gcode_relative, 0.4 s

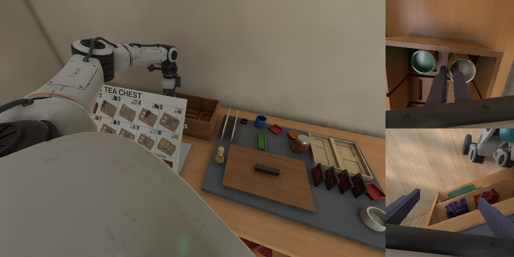R 250 -350 302, 0 0 -100, 0 100 0, 128. L 474 614 63, 0 0 -100, 71 70 0, 13. Base. Head 49 44. Camera 124 62 532, 47 54 -69, 75 -66 0

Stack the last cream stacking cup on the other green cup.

T2 G91 G1 X0.1 Y0.0 Z15.4
